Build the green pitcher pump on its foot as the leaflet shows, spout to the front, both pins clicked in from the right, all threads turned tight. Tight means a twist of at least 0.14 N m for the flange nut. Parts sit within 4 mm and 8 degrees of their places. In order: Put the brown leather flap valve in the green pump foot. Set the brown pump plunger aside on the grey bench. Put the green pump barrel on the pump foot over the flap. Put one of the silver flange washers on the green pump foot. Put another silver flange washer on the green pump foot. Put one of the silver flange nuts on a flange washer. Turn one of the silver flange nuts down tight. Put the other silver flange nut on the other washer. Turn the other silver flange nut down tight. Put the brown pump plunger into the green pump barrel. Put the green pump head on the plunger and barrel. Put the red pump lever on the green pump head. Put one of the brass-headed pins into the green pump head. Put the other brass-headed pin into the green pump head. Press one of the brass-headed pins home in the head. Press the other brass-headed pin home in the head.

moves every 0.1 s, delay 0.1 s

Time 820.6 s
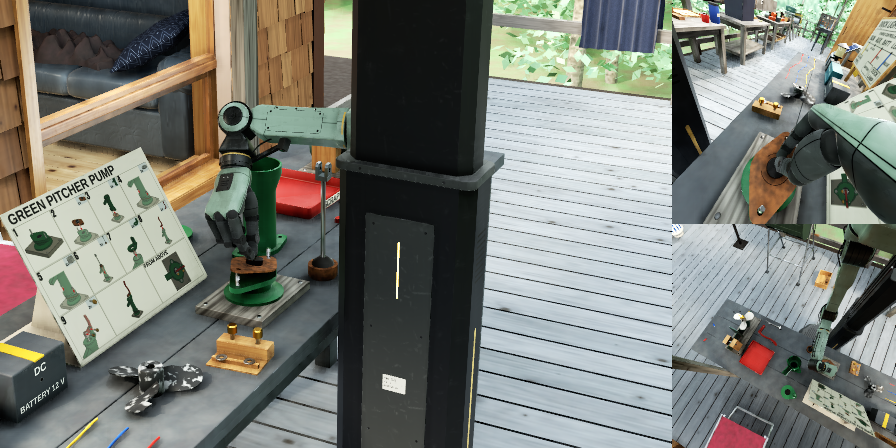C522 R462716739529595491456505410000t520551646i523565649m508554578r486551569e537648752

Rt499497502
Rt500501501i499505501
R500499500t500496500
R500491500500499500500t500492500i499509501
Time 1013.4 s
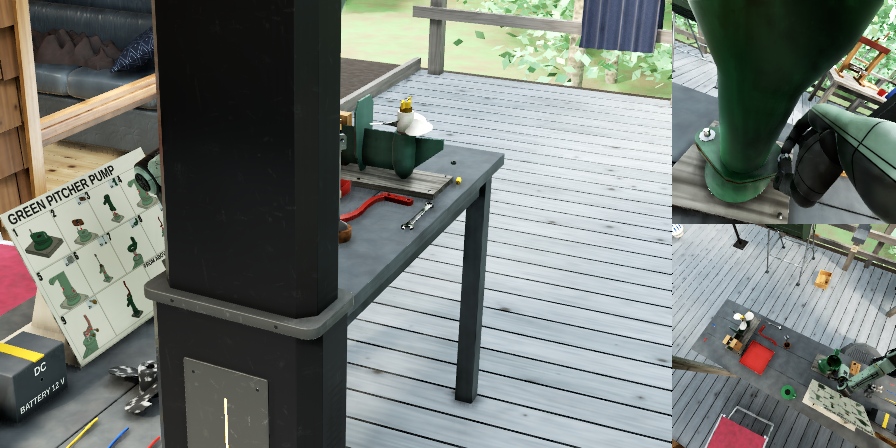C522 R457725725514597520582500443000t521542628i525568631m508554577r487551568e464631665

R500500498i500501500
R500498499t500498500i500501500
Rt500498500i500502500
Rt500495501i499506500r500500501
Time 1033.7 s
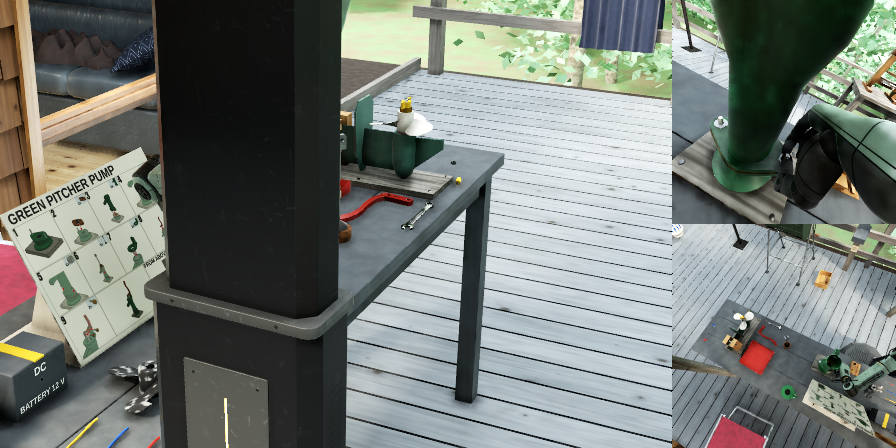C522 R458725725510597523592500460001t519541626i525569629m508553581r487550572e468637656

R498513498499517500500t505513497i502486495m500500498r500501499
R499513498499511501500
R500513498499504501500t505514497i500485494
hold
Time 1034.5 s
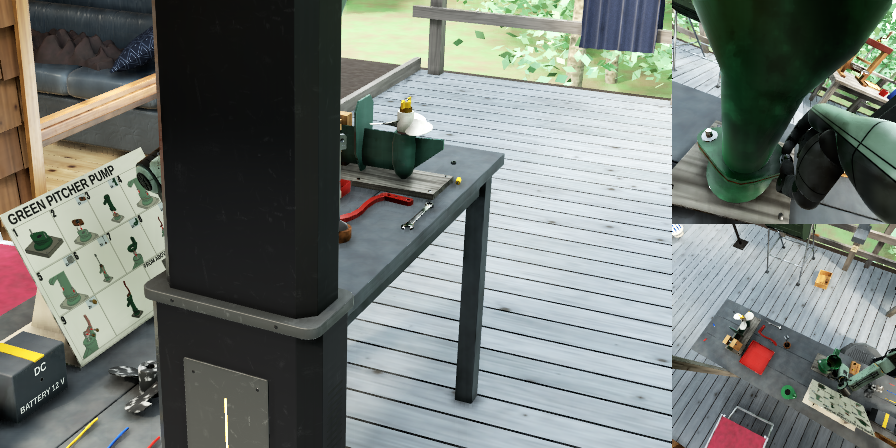C522 R458725726513597520582500443001t517541627i524569631m508554579r487551570e465631665

R498503496i500501499r500500501
R498500496t500498500
R499499498i500502500
Rt499496500i499504500
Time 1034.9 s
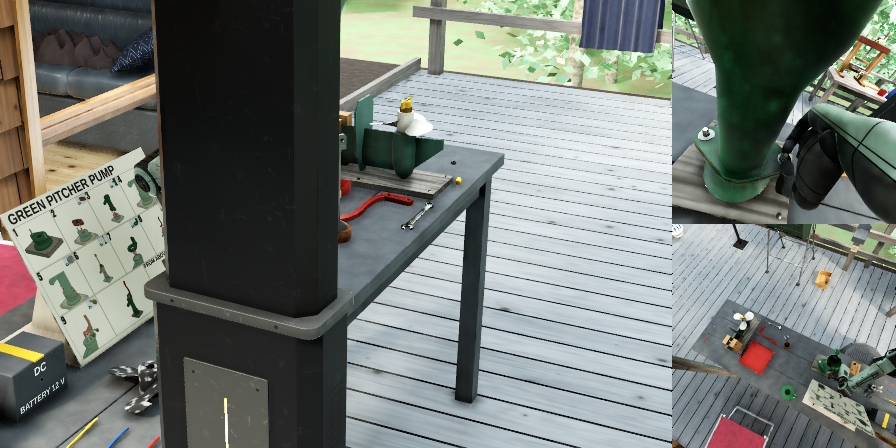C522 R457725725514597520582500443003t517539626i524570629m508553579r487551571e464632664

Rt500497500
R501500500t502498501i499505500m500500504r500499503
Rt504500502i499503501m500500507r500498506
Rt504500502i499503501m500500507r500499506
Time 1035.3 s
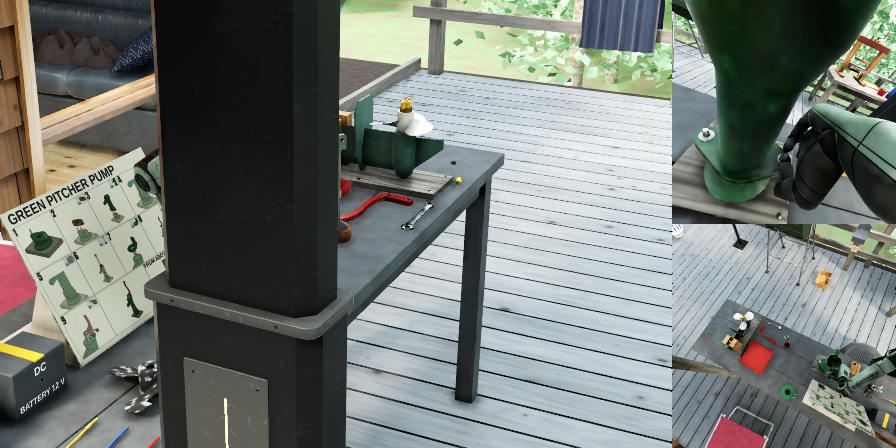C522 R457725725514597520582500443008t519537627i524576630m508552583r487549574e465632664

R500500500500495500500t503499502i500501501m499500505r500499505
R500500500500489500500t502499501m499500503
R501500500500485501500m500500502r500499502
R501499499500483501500
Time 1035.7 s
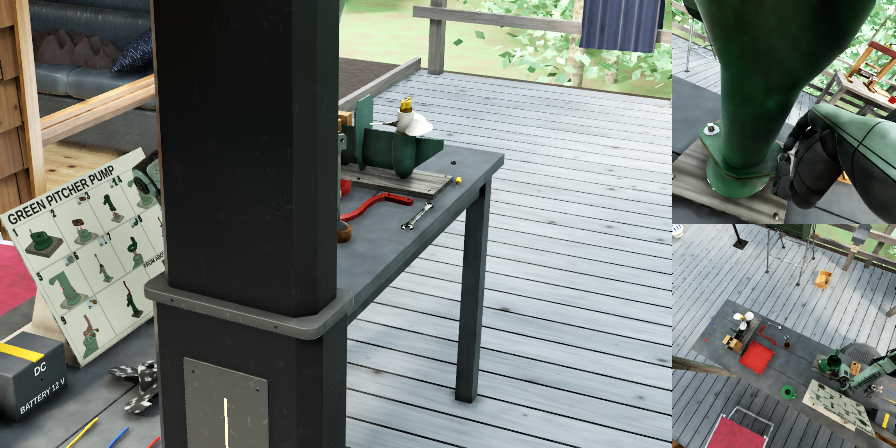C522 R457725725512597521588500452009t522536628i524577631m508552588r487548579e466634661

R501499499500483500500m500500501r500500501
R501500500501483499500
R501500500501482500500
R501500500500482500500
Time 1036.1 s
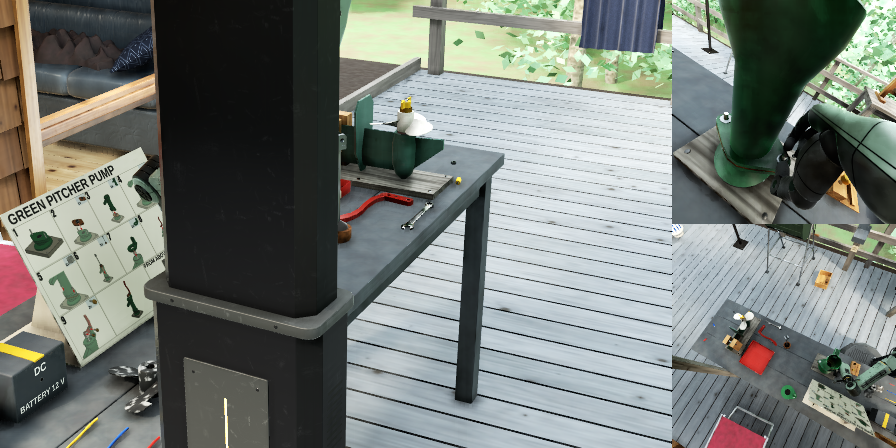C522 R457724725505597523597500477010t522536629i524577631m508552589r487548580e471640651

R501500500500483500500
R501500500501483500500
R501500500501483500500
R501500500501483500500
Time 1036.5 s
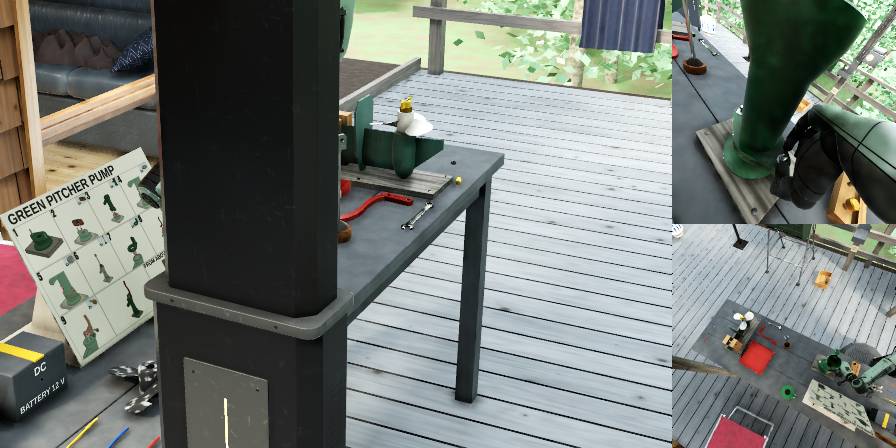C522 R457724725499597524600500505010t522536629i524577631m508552589r487548580e478645642

R501500500501484500500
R501500500500485500500
R501500501500488500500
R501500500500492501500
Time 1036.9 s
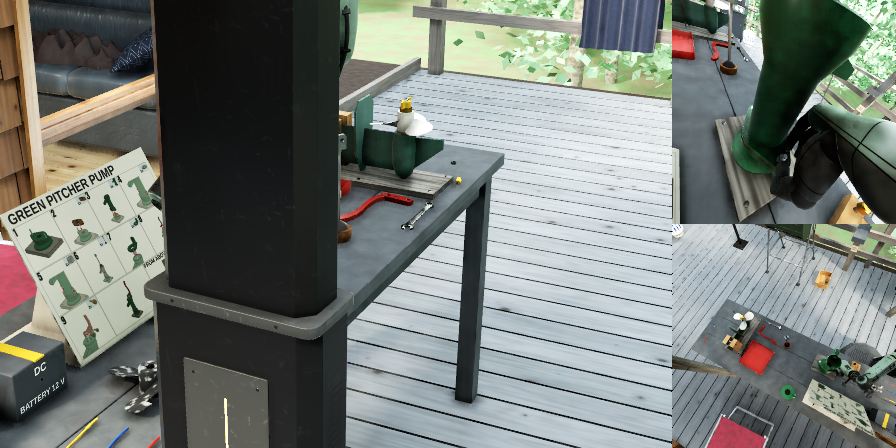C522 R458724725493597522596500528010t522536629i524577631m508552589r487548580e484648634

R500500500501496501500
R500500500501499500500
hold
hold
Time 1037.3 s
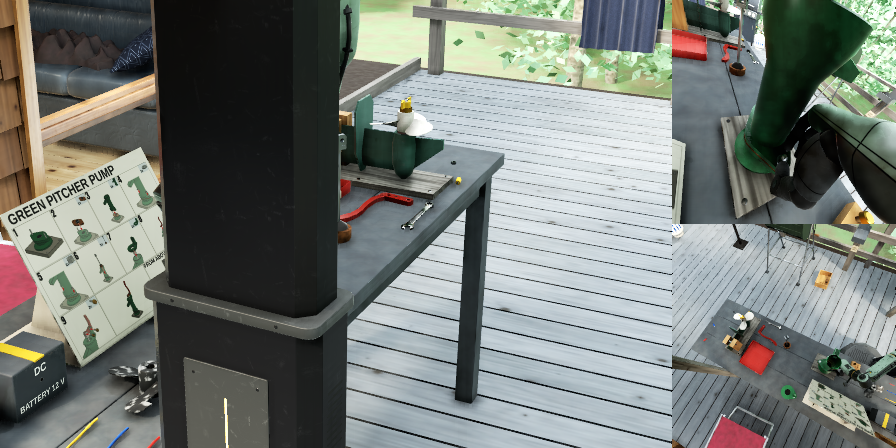C522 R457724725491597523594500534010t522536629i524577631m508552589r487548580e486649632

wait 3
Rt500503500i500497500
Rt500505500i500495500
Ri500495500
Ri500495500
Ri500495500
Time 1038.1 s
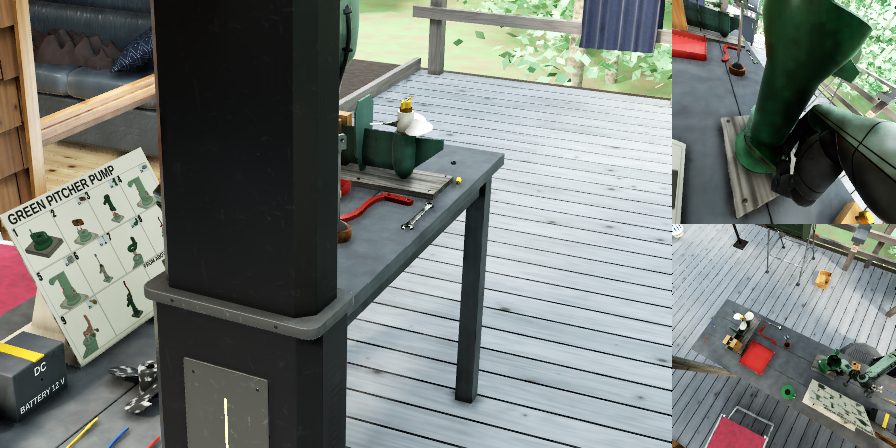C522 R457724725491597523594500534003t522540629i524573631m508552589r487548580e486649632

Rt500501500i500495500
Rt500503500i500495500
Rt500499500i500499499
Rt501507496i501493495m500500498r500500498
Rt502514492i503486491m500500496r500500496
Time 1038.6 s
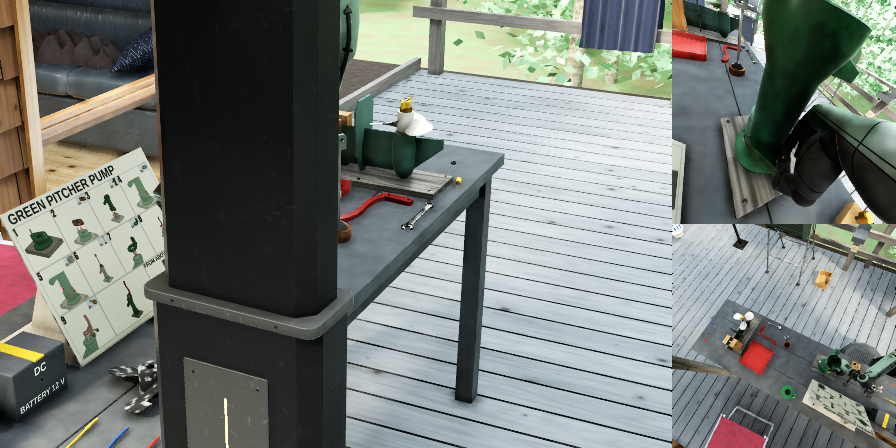C522 R458724725491597523594500534001t522541629i524569631m508552589r487548580e486649632

Rt503519489i504482488
Rm500500496r500500496
Rt503520489i504481488m500500496r500500497
Rt503518491i504482490m500500496r500500497
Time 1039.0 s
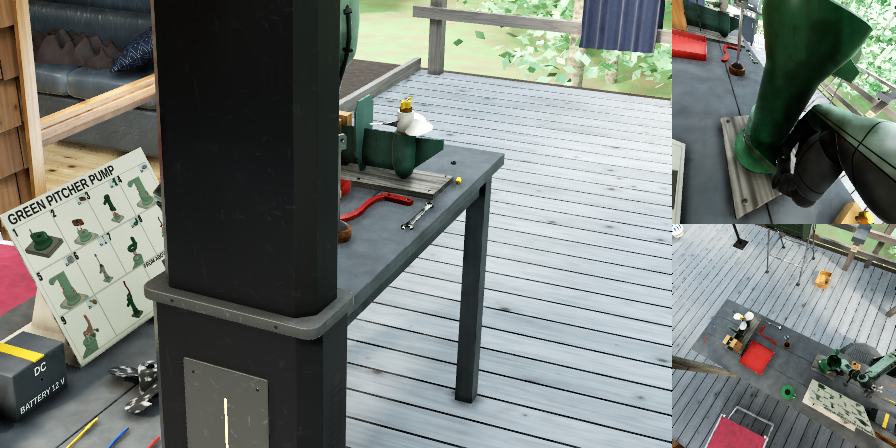C522 R458724725491597523594500534001t522541629i524569631m508552584r487548575e486649632

Rt502514493i503486492m500500496r500501497
Rt501511495i502488494m500500496r500501497
Rt501514493i502487492m500500496r500501497
R499502501t501516491i502484490m500500497r500501497
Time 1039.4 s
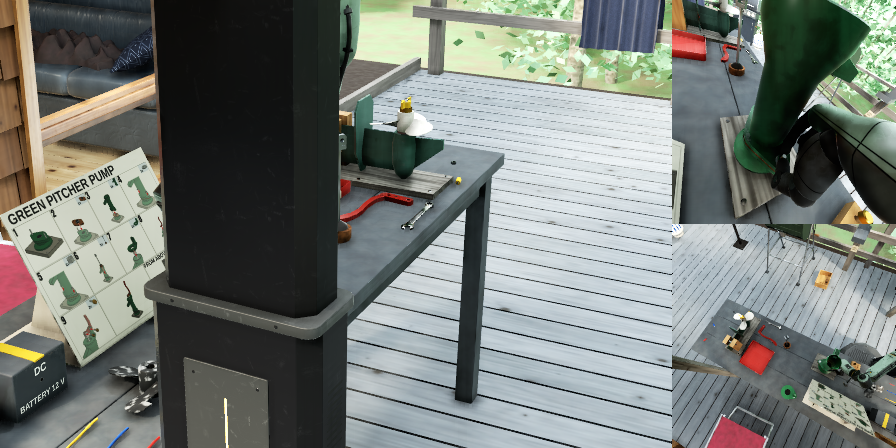C522 R458724725491597523594500533001t522541629i525568631m508552579r487549571e486649632

R500505500t503518490i504483489m500501498
R500508499499504500500t503520489i504481488m500501498r499501498
R499511499499511500500m500501499r499502499
R499513499499516500500
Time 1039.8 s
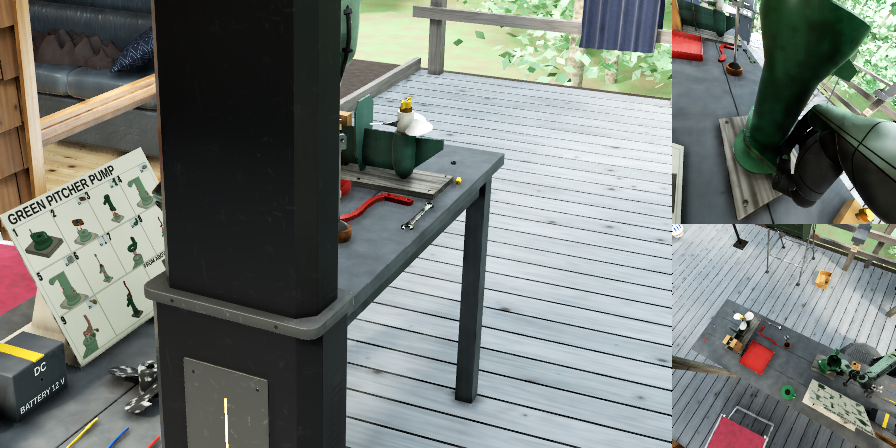C522 R458724725492597524596501529001t521541628i525568631m508553576r486551568e485648633

R499513499499518500500
R499513499499518500500
R499514499498517500500
R499513499498517500500
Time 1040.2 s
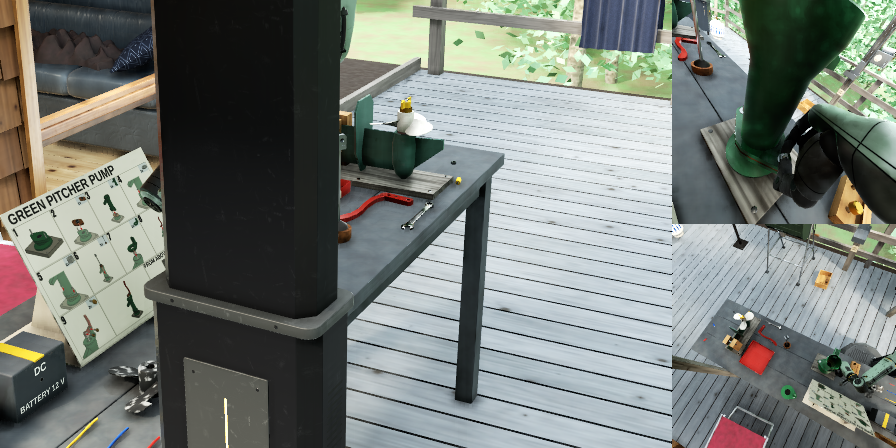C522 R457725725498597526600501502001t520542627i525569631m508554576r486552568e479646640

R500514499498518500500
R500514499498518500500
R499514498498518500500
R499514498498518500500
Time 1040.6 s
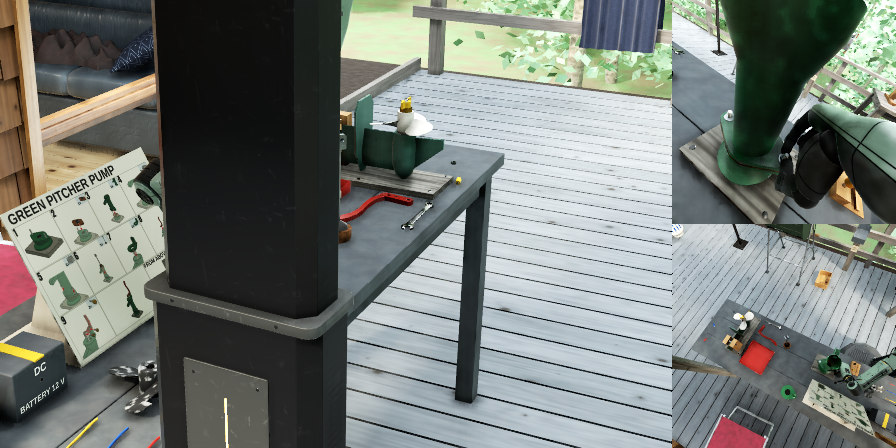C522 R457725725505597525597501475000t518542626i526569630m508554576r486552568e472641650

R499514498498518500500
R498514497499518500500
R498514497499518501500
R498514497498515501500
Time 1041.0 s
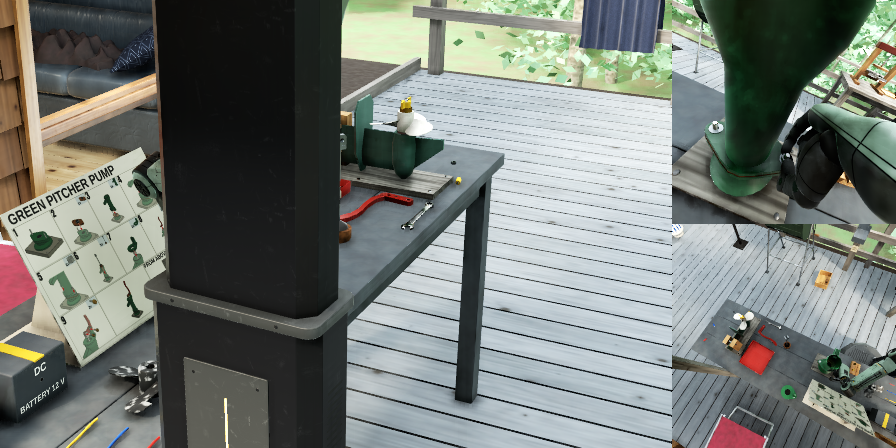C522 R457725726513597522585501448000t516542626i526569630m508554576r486552568e465632663

hold
hold
hold
R498503498t505509497i501489495
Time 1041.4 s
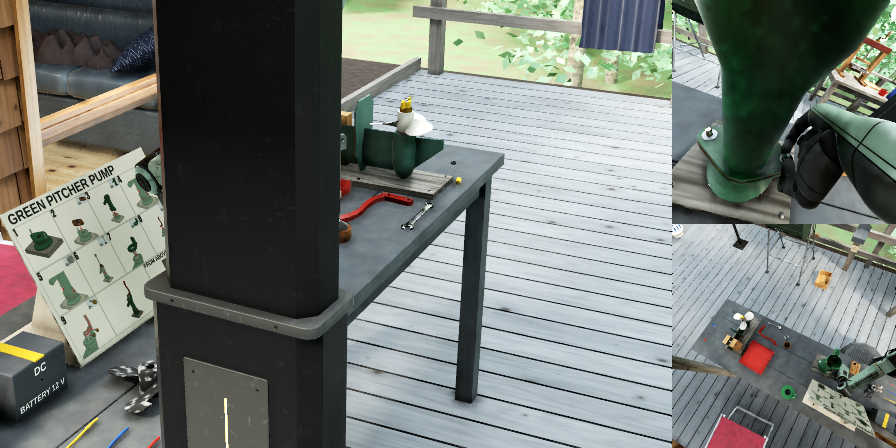C522 R457725726514597520582500443000t516542626i526569630m508554576r486552568e463630667

R499504496t500500499i500499500
R498503496t500499499i500501499
R498499495
Rt500498500i500501500
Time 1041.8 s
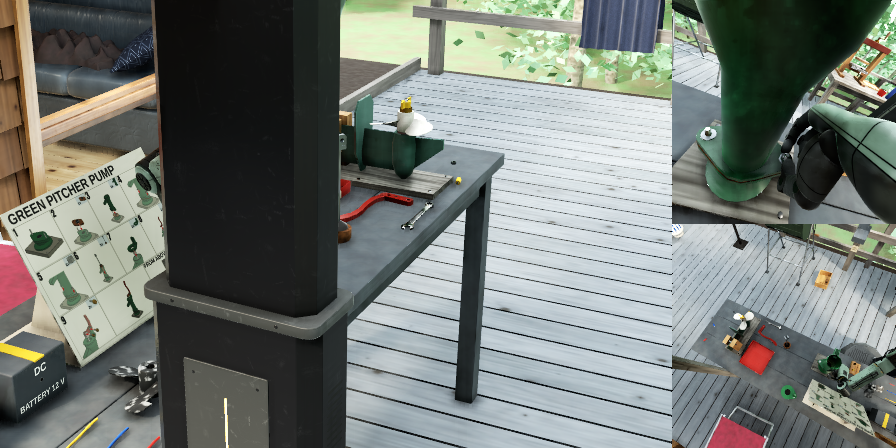C522 R457725725513597519582500443001t516542625i526570630m508554576r486552568e465631665

Ri500501500
R501500501t500496500i500504500
Rt503496502i499506501m500499506r500498505
Rt504497503i498505501m500498509r501497508
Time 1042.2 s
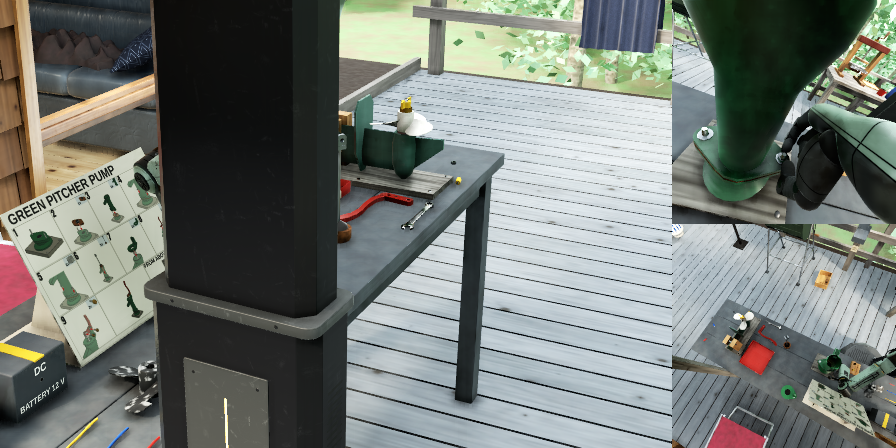C522 R457725725513597520582500443005t516539625i526573630m508554576r486552568e465632664

Rt505498502m500498509r501497508
R501500499500498500500t503499501m500500507r500499506
R501500499500492500500t502499501i499501500m500501505r500499504
R500501500500487500500r500500503
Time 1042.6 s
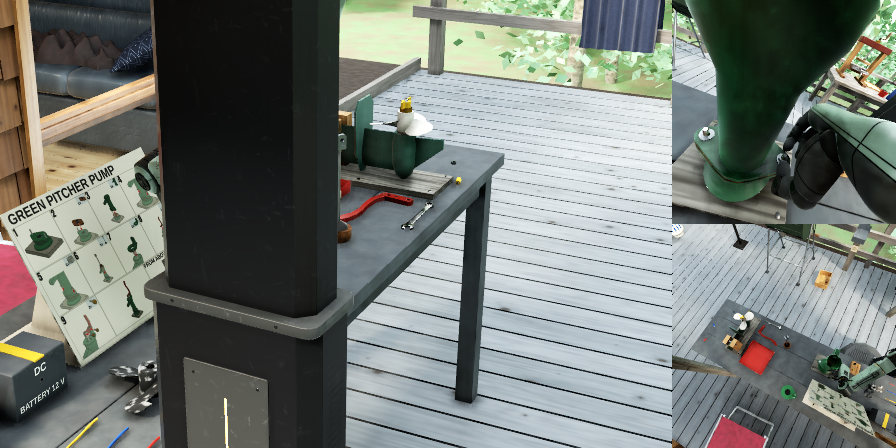C522 R457724725513597520584500445008t521537628i524577631m508552587r486549577e465632664

R501500500501484500500
R501499499501483500500
R501500499501482499500t501500500
R501501500501482499500
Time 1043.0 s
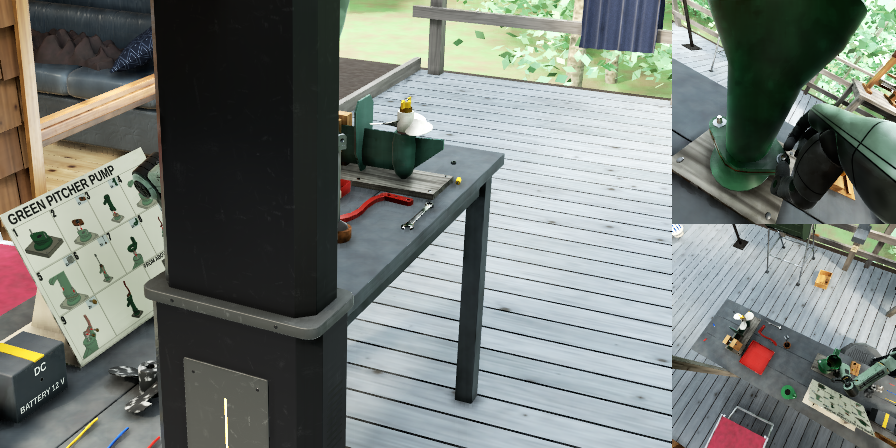C522 R457724725507597523595500467010t522536629i523577631m508552589r487549579e470638654

R501501500500483500500
R501500500500483500500
R501500500501482500500
R501500500501482500500
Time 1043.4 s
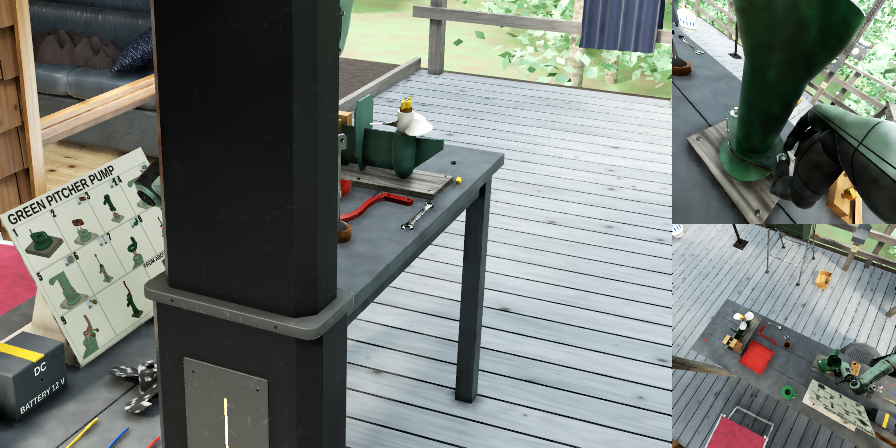C522 R457724725501597524600500494010t522536629i523577631m508552589r487549579e475643645

R501500500501483500500
R501500501501484500500
R501500500500484500500
R501500500500486500500
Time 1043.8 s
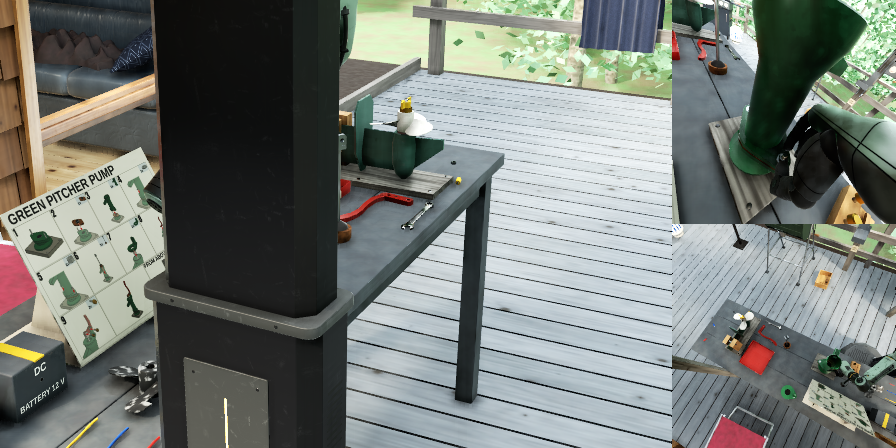C522 R457724725495597524598500521010t522536629i523577631m508552589r487549579e481647637

R501500500501490500500
R500500500501494500500
R500500500
hold
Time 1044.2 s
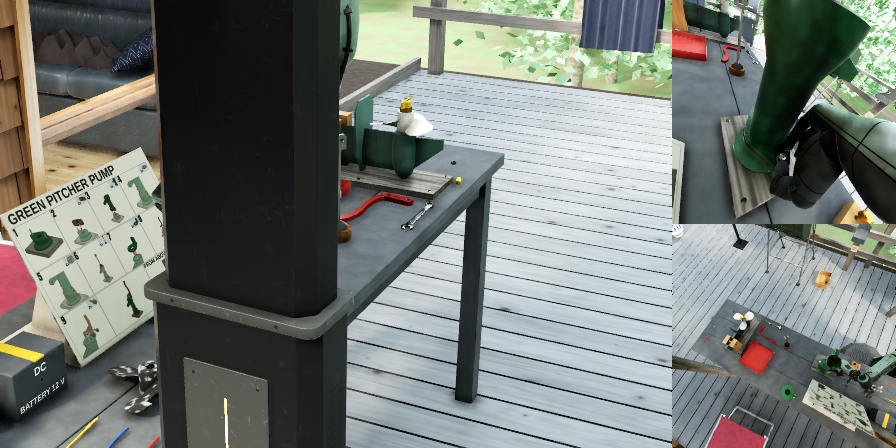C522 R457724725492597523594499534010t522536629i523577631m508552589r487549579e486649632

hold
hold
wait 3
Rt500503500i500496500
Rt500504500i501495500
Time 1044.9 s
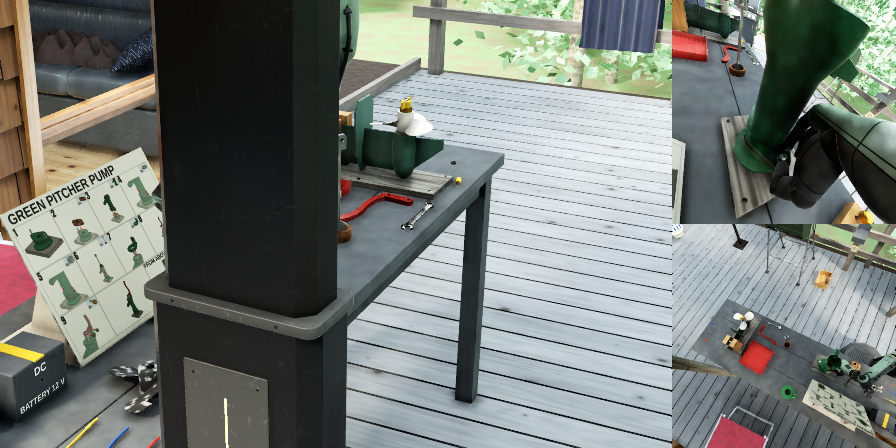C522 R457724725492597523594499534009t522536629i523577631m508552589r487549579e486649632

Rt500504500i501495500
Ri501495500
Ri500495500
Rt500501500i500495500
